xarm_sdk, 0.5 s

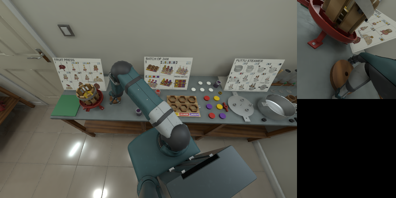R 625 197 17, 0 -5 -100, 93 37 -2, 96, tips 15 -9 124, 23 117 119, 4 118 124. Base. Head -25 58. Camera 3 144 891, 48 -22 -85, -42 -91 0
arm.set_servo_cartesian([624.6, 196.6, 17.3, -179.0, 2.8, 111.9])
arm.set_gripper_position(850)
arm.move_thumb(14.7, -8.8, 124.0)
arm.move_index(22.5, 117.3, 119.0)
arm.move_middle(4.4, 118.5, 123.7)
base.move(0.0, 0.0, 0.0)
head.move(-24.6, 58.1)

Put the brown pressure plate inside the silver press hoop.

arm.set_servo_cartesian([624.6, 196.7, 13.2, -179.0, 2.9, 111.9])
arm.set_gripper_position(849)
arm.move_thumb(11.7, -2.8, 125.0)
arm.move_index(22.4, 117.3, 119.2)
arm.move_middle(4.4, 110.5, 125.7)
head.move(-24.6, 58.0)
